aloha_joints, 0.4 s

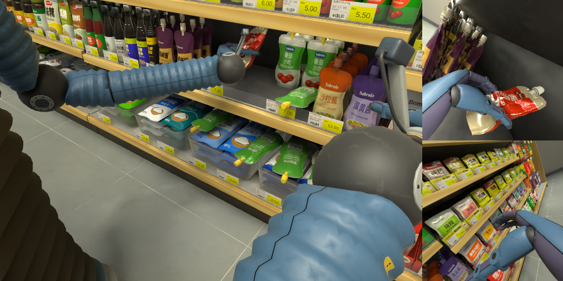R joints 30 25 -35 106 3 -32 110, 797 -17 657, 45 86 -26, 89 -46 0, 116, tips 15 -27 139, 23 111 142, 6 111 142, -11 111 137. L joints 17 18 6 83 117 72 -11, 716 697 506, 74 64 -19, 66 -75 1, 46, tips 14 2 144, 23 -58 142, 6 -60 142, -10 -64 138. Torso joints 209. Camera 468 -317 866, 10 81 -58, 99 -13 -2
[0.305, 0.310, 0.100, 1.453, 2.045, 1.251, -0.198, 0.39, 0.014, 0.002, 0.144, 0.023, -0.058, 0.142, 0.006, -0.060, 0.142, -0.010, -0.064, 0.138, 0.528, 0.428, -0.616, 1.846, 0.046, -0.560, 1.923, 1.00, 0.015, -0.027, 0.139, 0.023, 0.111, 0.142, 0.006, 0.111, 0.142, -0.011, 0.111, 0.137, 0.209]

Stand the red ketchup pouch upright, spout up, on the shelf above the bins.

[0.347, 0.321, 0.102, 1.396, 2.034, 1.241, -0.189, 0.26, 0.015, -0.007, 0.145, 0.022, -0.052, 0.140, 0.006, -0.056, 0.141, -0.010, -0.063, 0.137, 0.527, 0.428, -0.616, 1.846, 0.046, -0.559, 1.923, 1.00, 0.015, -0.027, 0.139, 0.023, 0.111, 0.142, 0.006, 0.111, 0.142, -0.011, 0.111, 0.137, 0.209]
